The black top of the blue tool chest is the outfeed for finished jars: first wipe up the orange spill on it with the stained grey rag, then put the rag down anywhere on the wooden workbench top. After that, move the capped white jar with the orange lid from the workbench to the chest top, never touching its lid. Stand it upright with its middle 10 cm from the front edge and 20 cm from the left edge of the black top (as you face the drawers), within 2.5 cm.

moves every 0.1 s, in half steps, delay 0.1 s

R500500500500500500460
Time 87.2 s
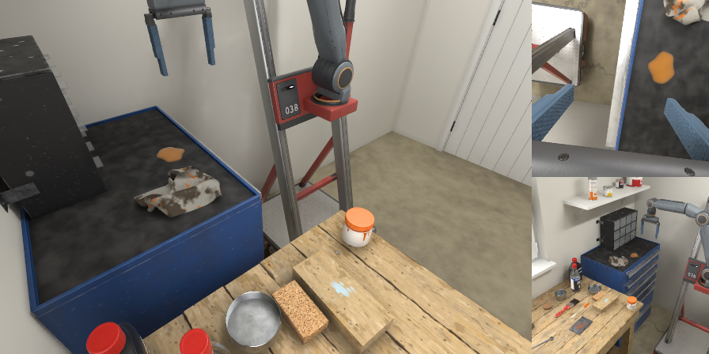C538 R448565450500600501420500439128e535497511

R501502492500504500460
R502508482500510500460
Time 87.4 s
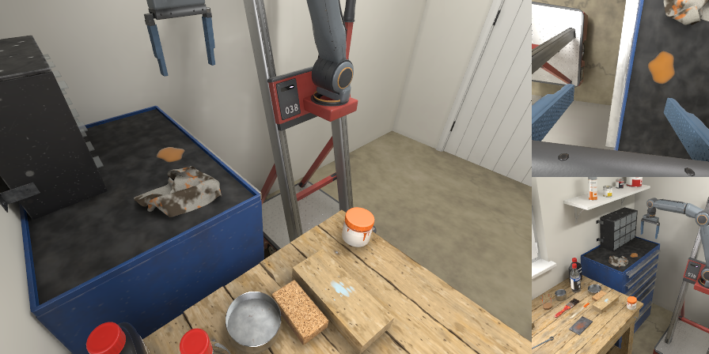C538 R448566450500600501420500440123e534498511

R503514468500518500460
R504520457500526500460
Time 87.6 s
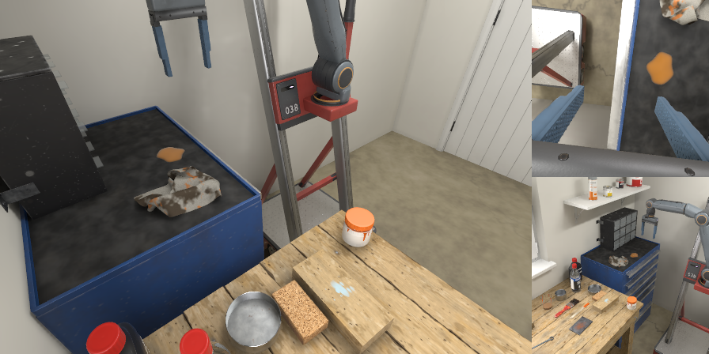C538 R449567447500600501416500445088e534498510

R504524445500532500472
R504526439500536500500
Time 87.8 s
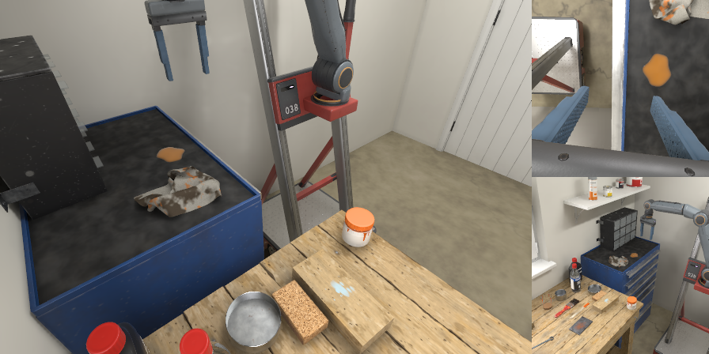C538 R449569441500600501411500455088e532499507

R504528437500538500500
R505528437498536500500
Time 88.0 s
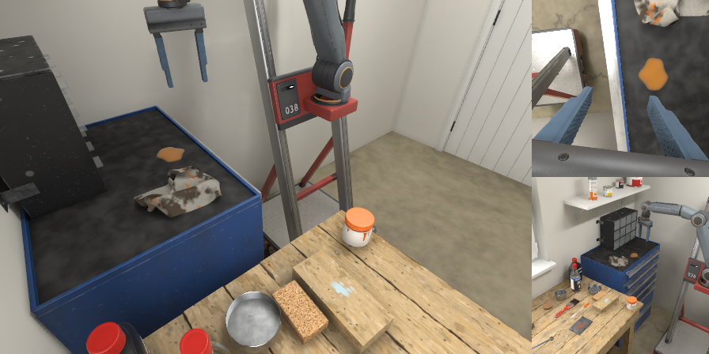C538 R449572435500600501405501468059e530501503

R505528437498536500500
R505528435498538500500
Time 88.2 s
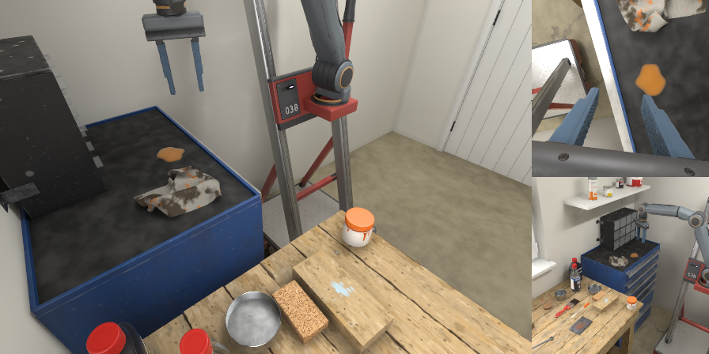C538 R450575428500600501402500480060e528503499

R503528435500538500500
R505526437500536500500
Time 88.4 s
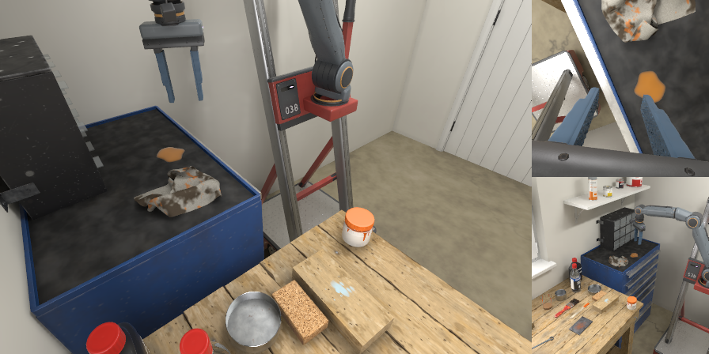C538 R450578422500600501400500494060e526505495

R505528437498536500500
R505528437498538500500
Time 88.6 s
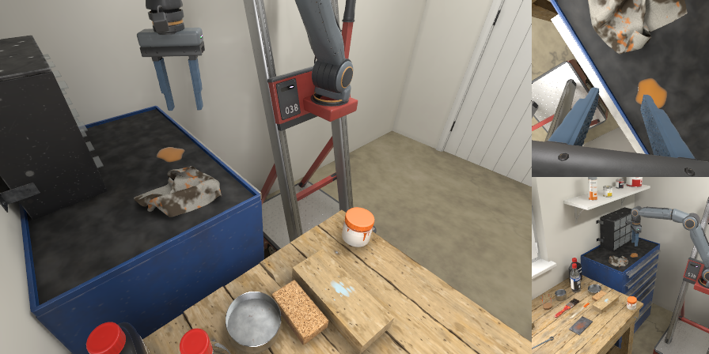C538 R451581415500600501400500507060e524508491

R504528437498538500500
R503530435500538500500
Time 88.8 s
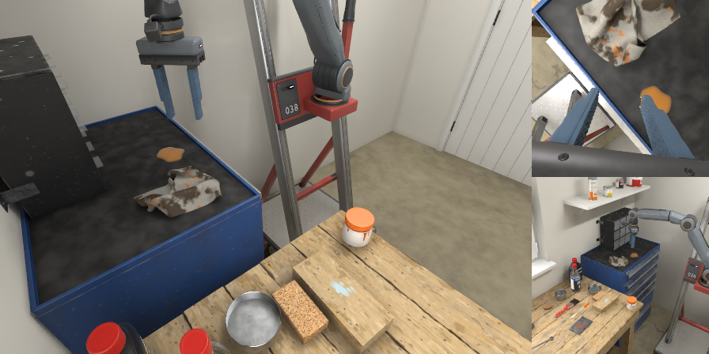C538 R451584408500600501402500521060e522511486

R505528437500536500500
R505528435498536500500
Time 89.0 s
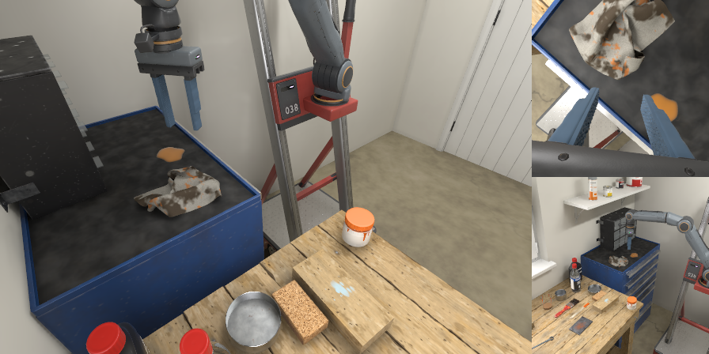C538 R452587402500600501406500534060e521515481

R505526437498538500500
R505526437498538500500
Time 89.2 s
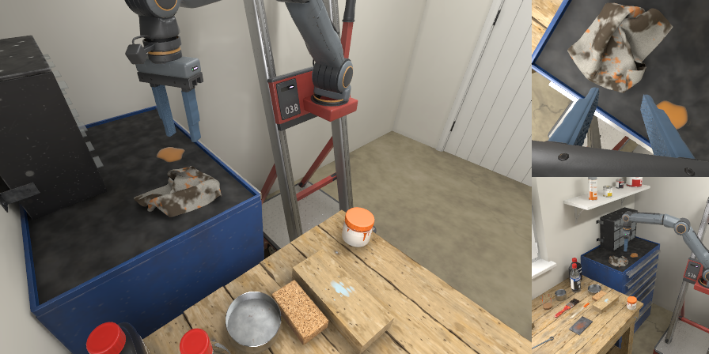C538 R452590395500600500412500547060e519519477

R504526443500534500500
R503522449500528500500
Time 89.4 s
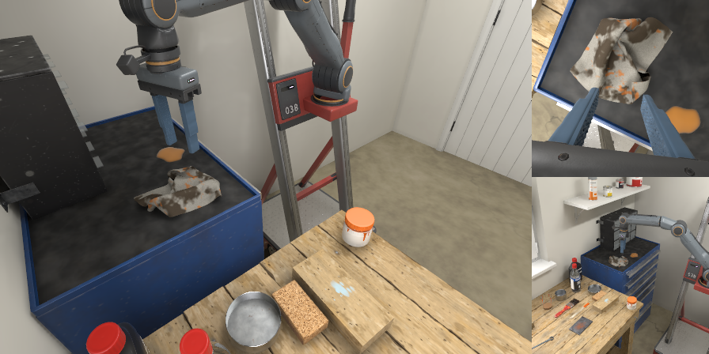C538 R453593389500600501418499558060e518523472

R502518462498522500500
R501512472498516500500
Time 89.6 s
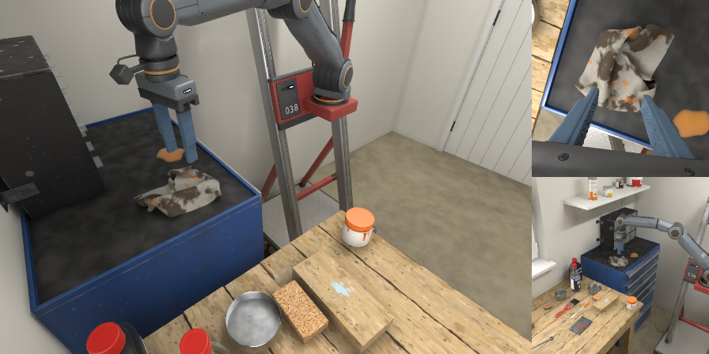C538 R453595385500600501424499564060e516527469

R502506484498510500500
R501504492
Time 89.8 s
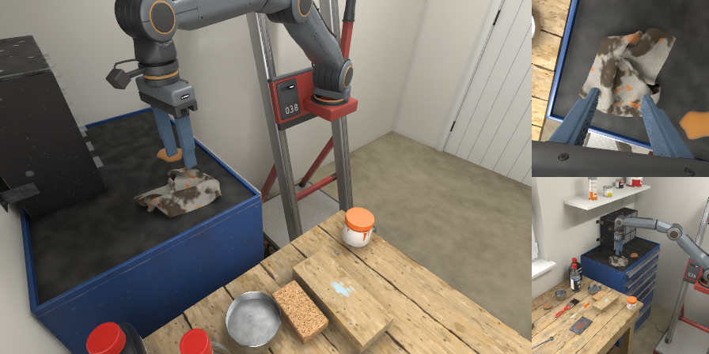C538 R453596383500600500426500568060e516529467

hold
hold
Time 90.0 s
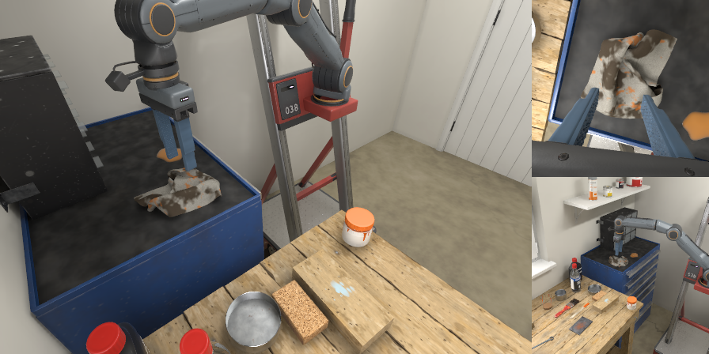C538 R453596382500600500427500568060e516528467

hold
R500512502
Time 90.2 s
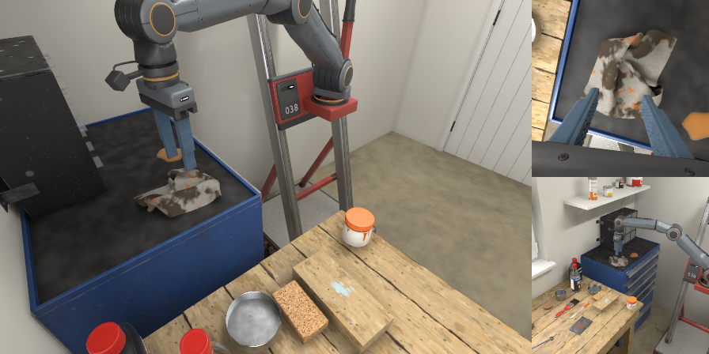C538 R453596382500600500427500568060e516528468

R498532504
R499556506
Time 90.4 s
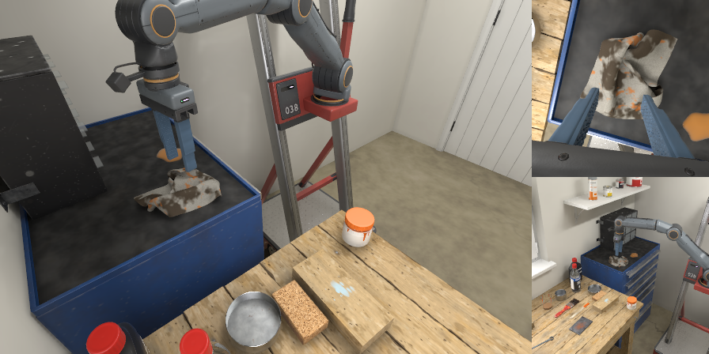C538 R453598383500600500426500568060e516528468

R499570506
R499570506
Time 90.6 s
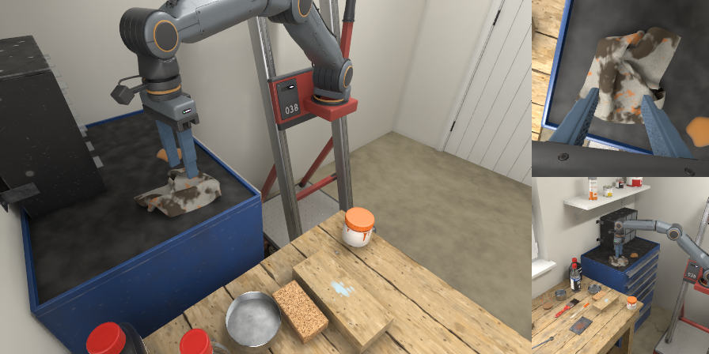C538 R453606383500600500426500568060e516528468

R499562506
R498546504
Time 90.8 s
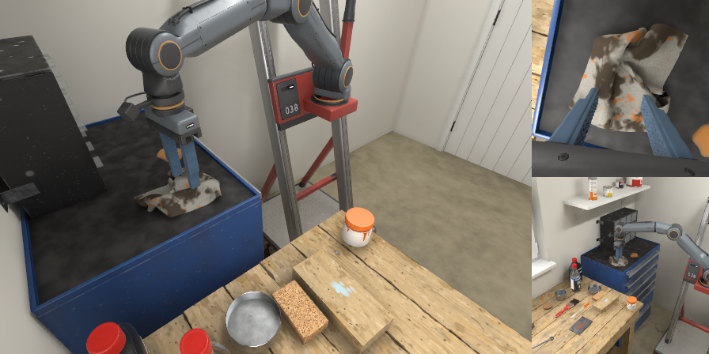C538 R453612384500600500426500568060e516528468

R498534502
R500524500
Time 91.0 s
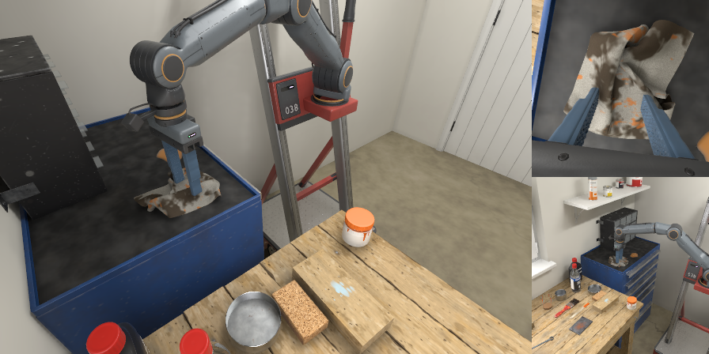C538 R453616384500600500426500568060e516528468

R500522500
R500516500
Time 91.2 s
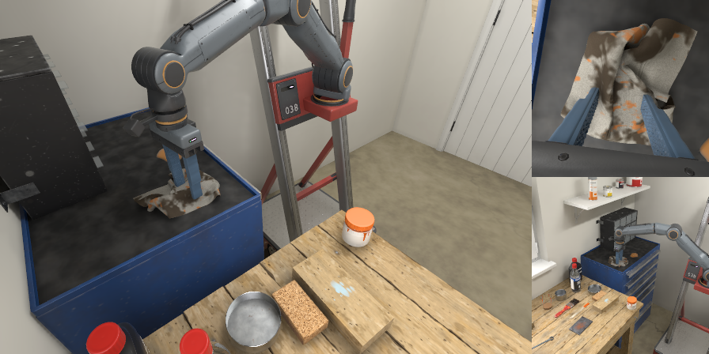C538 R453619384500600500426500568060e515529468

R500510500
R500510500
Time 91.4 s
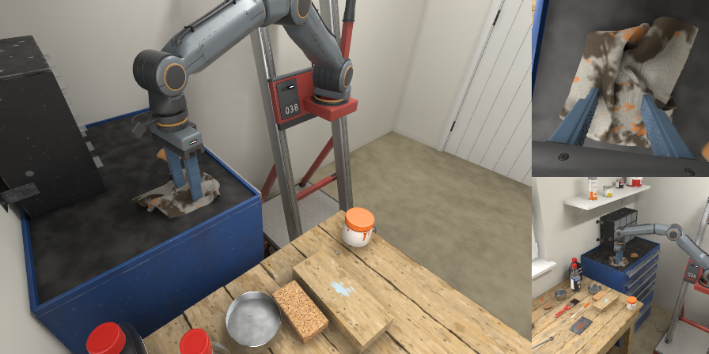C538 R453619384499600500426499568060e516529468

hold
R500510500
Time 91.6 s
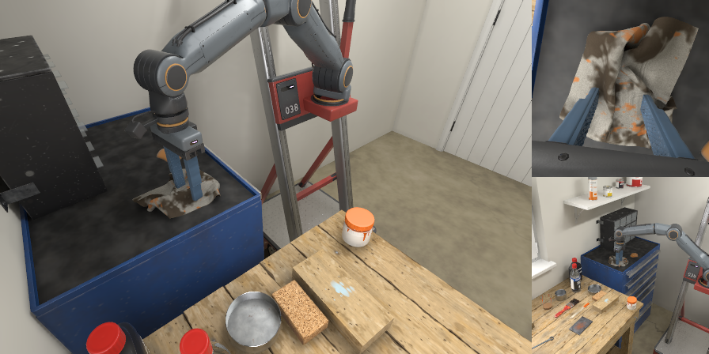C538 R452619384499600500426499568060e516529468

hold
hold
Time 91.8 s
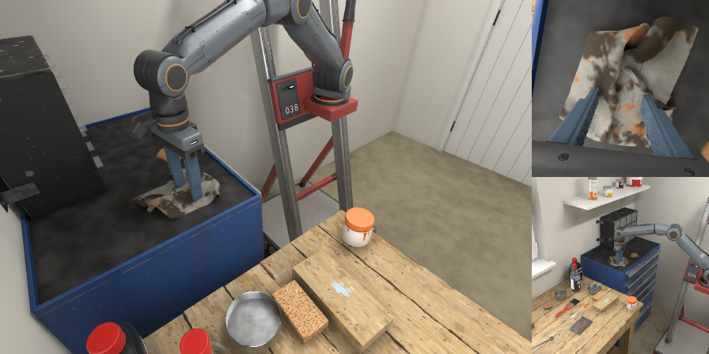C538 R453619384499600500426499568060e516529468

R500510500500500498460
R500510502500500496490
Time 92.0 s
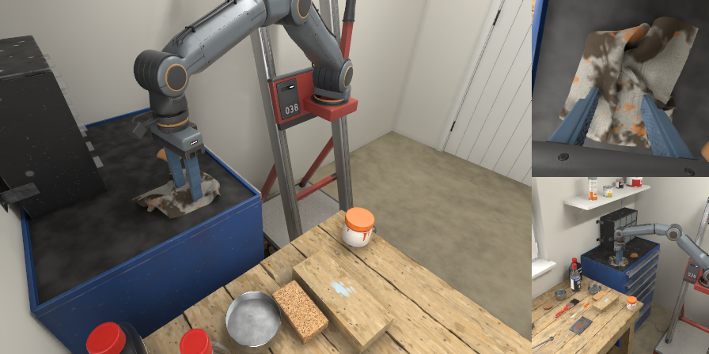C538 R452619384499600500427499568060e516529467

R498510504500500496490
R497510508500500498490
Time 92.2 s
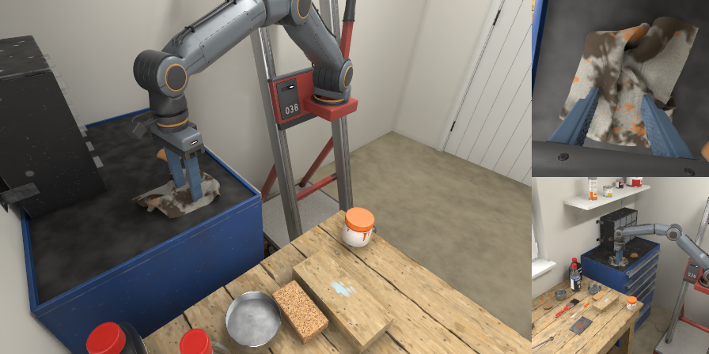C538 R452619385499600500427499568058e515529468

R497510508500500498490
R499510508500500498490
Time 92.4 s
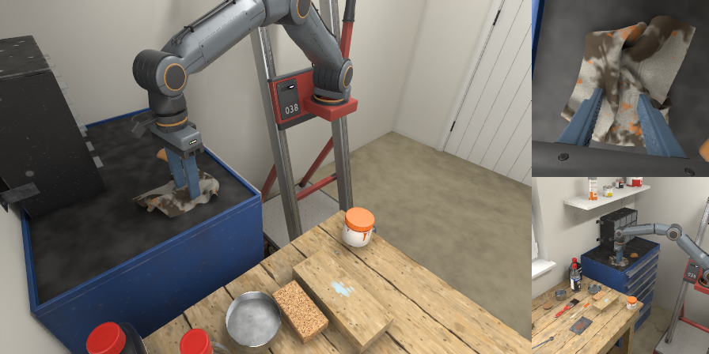C538 R452619385499600500426499568049e515528468

R499510508500500498490
R499510510500500498490
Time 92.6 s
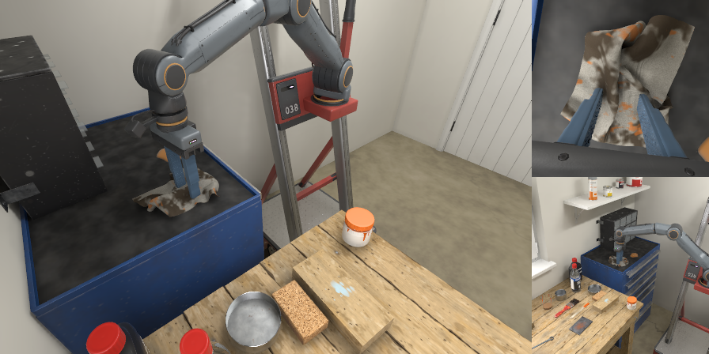C538 R452619386499600500426499568049e516528468

R497510510
R497510508500500496490
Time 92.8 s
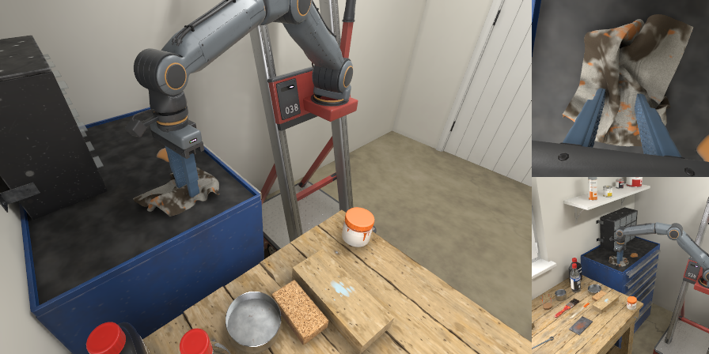C538 R451619387498600500426499568039e516527469

R497510510500500496490
R494504521500500498490
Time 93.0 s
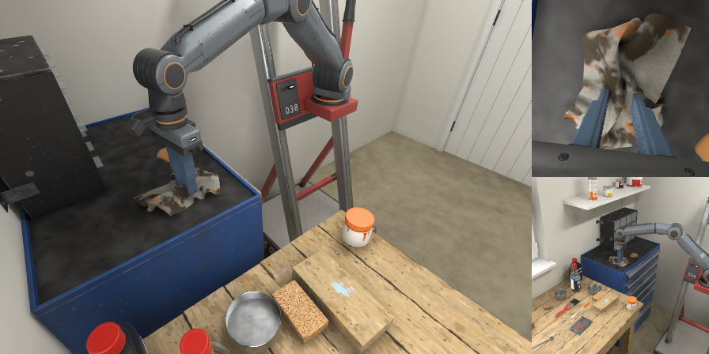C538 R451619387499600500426499567029e515527469

R488498535500500498490
R479494552500502498490
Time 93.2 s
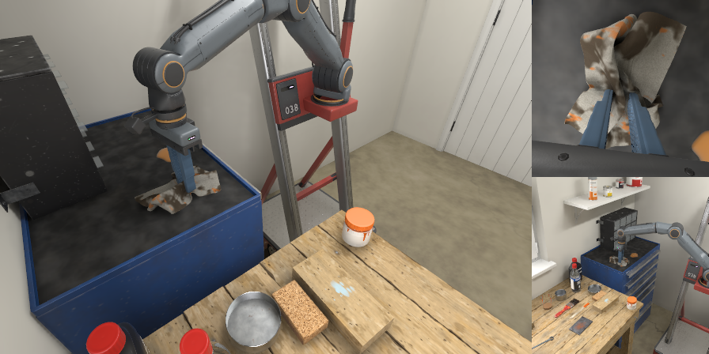C538 R450618391499600500426499567019e515525472

R472492563500502498491
R473496565500500498494
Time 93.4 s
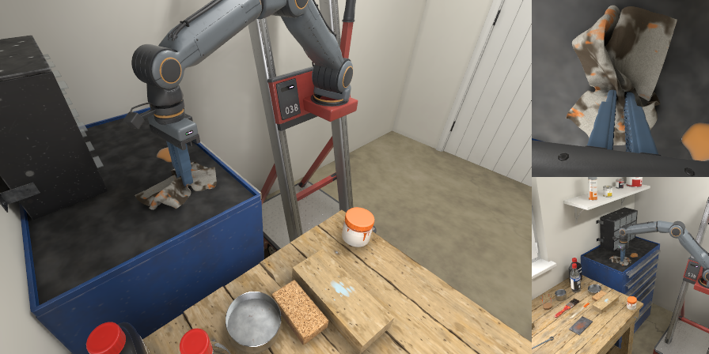C538 R447618397500600500427500568010e515523475

R474506559500500500495
R481510546
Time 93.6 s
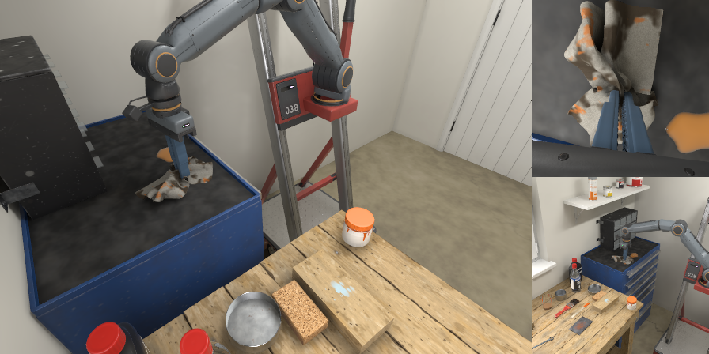C538 R444618403500600499427501568004e514520479

R487510531502500500500
R494508517
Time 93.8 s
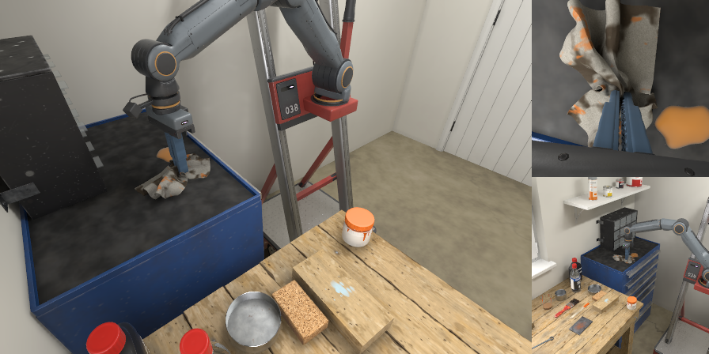C538 R443619407500600499427500568004e514519481

R497508506
R500508502502500500490
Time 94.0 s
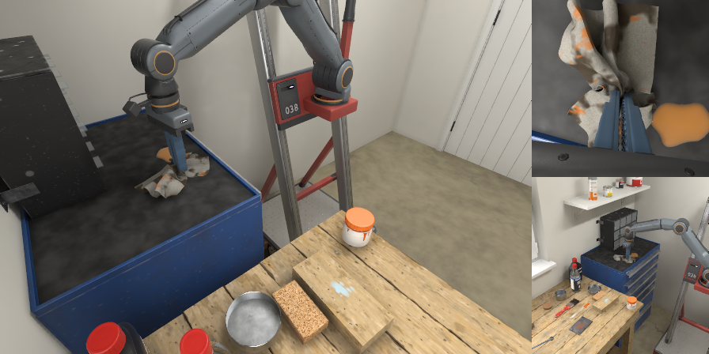C538 R443619408500600500426500568004e514519481

hold
hold
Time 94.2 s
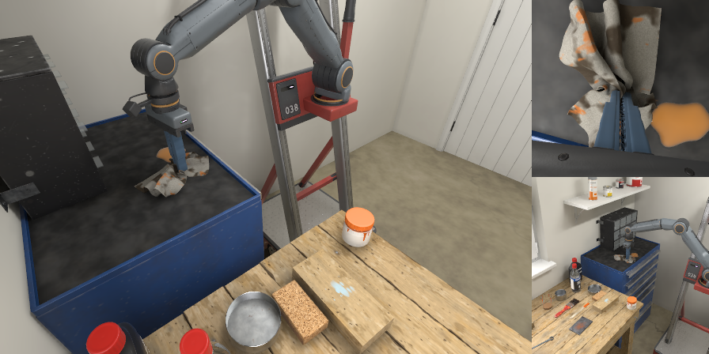C538 R443619408500600500426500568003e514519481

hold
R498508502
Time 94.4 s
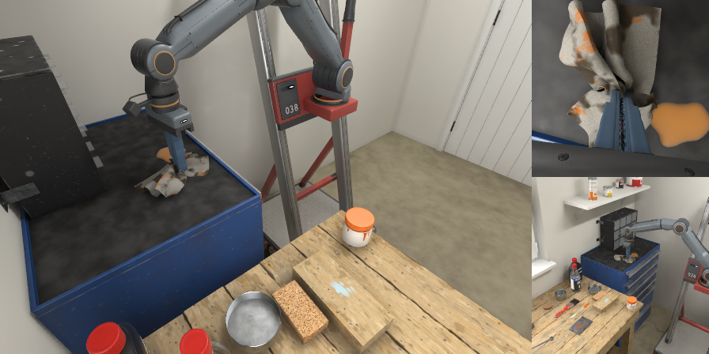C538 R443619408500600500426500568003e514519481

R491508513
R482506524
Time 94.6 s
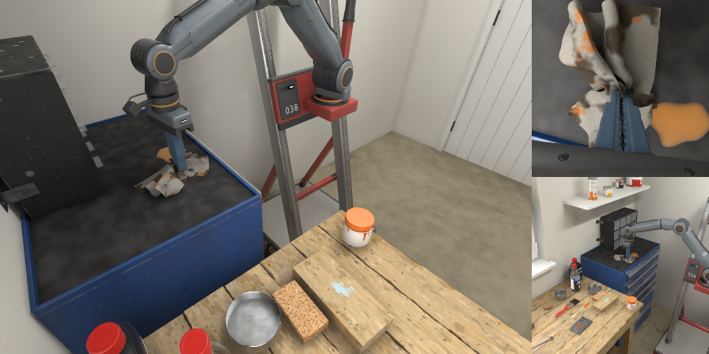C538 R442619409500600500426500568003e514519481

R479504528
R479504528
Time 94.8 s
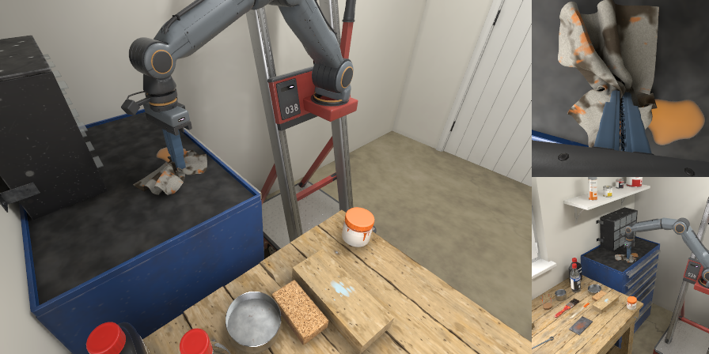C538 R440619412500600500427500568003e513519483

R479504528500500500500
R477504529
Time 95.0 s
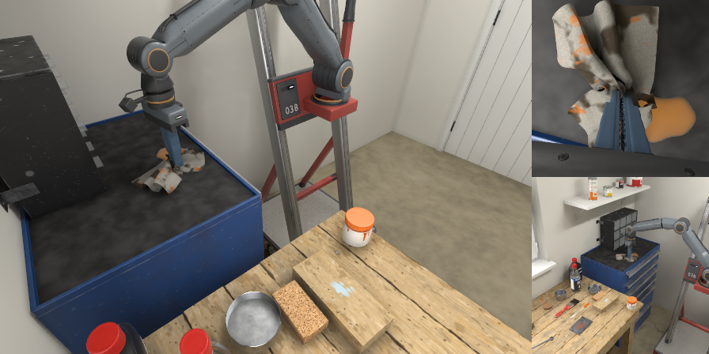C538 R438619414500600500426500568003e512518484

R477504529
R479504528
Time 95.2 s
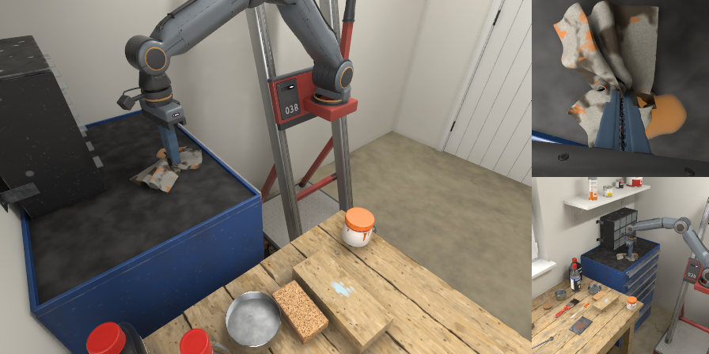C538 R435619417500600499426500568003e511518485

R477504531
R477504531
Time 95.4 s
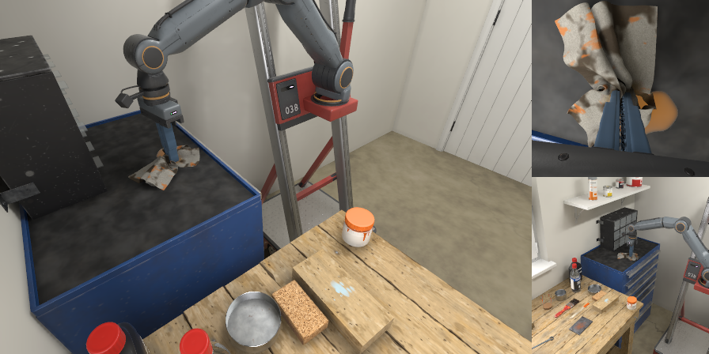C538 R433619420500600499427500568003e510518487

R477504529
R477504531
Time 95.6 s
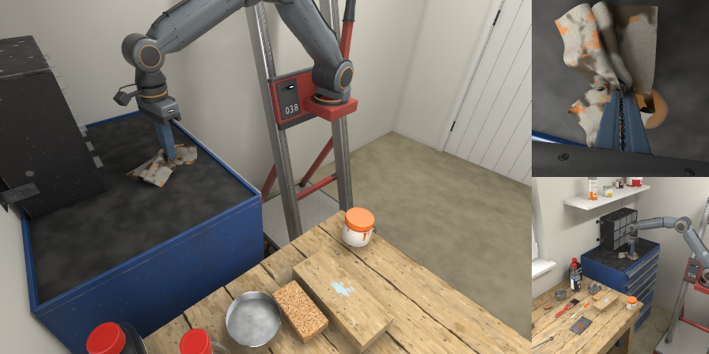C538 R431619423500600499426500568003e509518488

R477504531
R479504530
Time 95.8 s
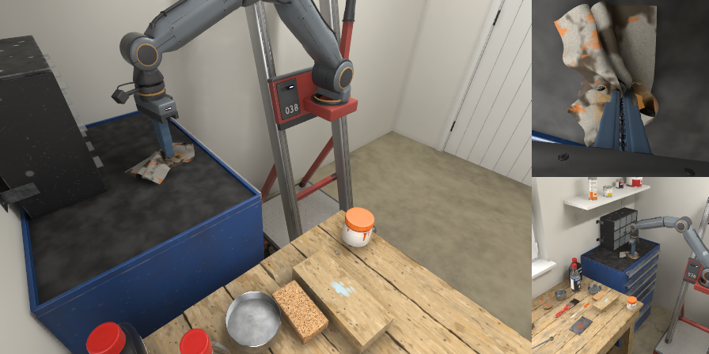C538 R428619426500600499426501568003e509518489

R477504529
R477504529
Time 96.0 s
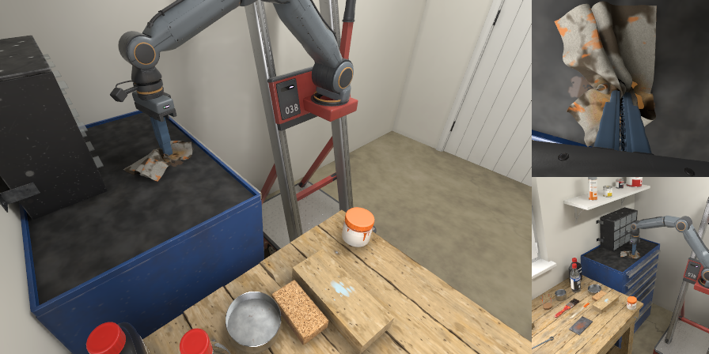C538 R426619429500600499427501568003e508518490

R477504529
R477504531
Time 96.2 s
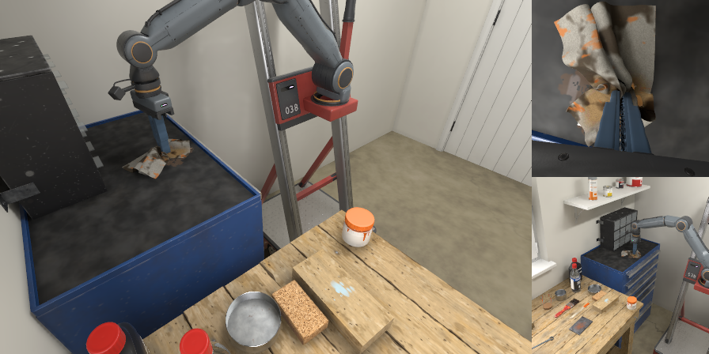C538 R424619432500600499427500568003e507518491

R479504530
R481504532
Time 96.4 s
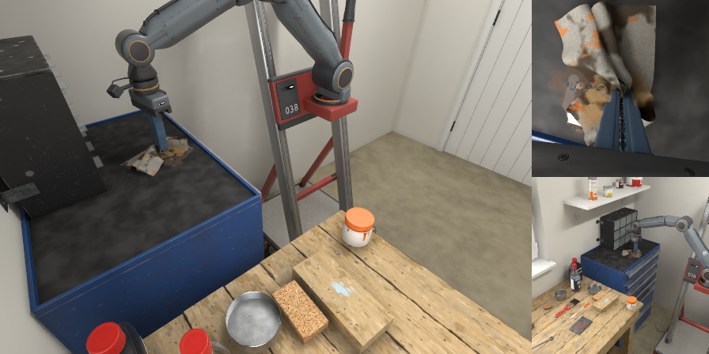C538 R422619435500600499426501568003e506518493

R486504536
R496504537
